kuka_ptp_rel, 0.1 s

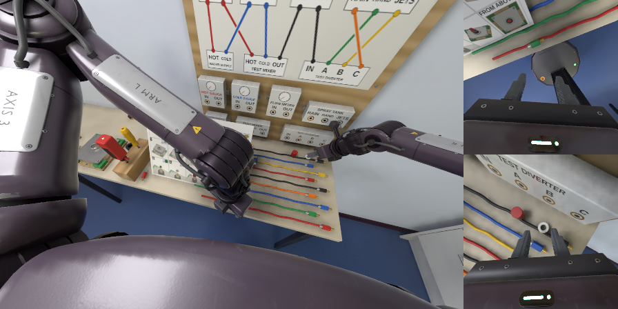R joints 99 57 -124 91 -35 2 -84, 595 -295 69, 40 22 -89, 48 -87 0, 37. L joints 117 16 -111 135 -63 9 -5, 274 38 151, 0 0 -100, -52 -86 0, 54. Torso joints 785. Base. Camera 128 9 636, 58 9 -81, 16 -99 0

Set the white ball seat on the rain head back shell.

R: PTP_REL {A1 -1.76, A2 -0.30, A3 0.09, A4 -0.78, A5 2.55, A6 -0.60, A7 -0.13}
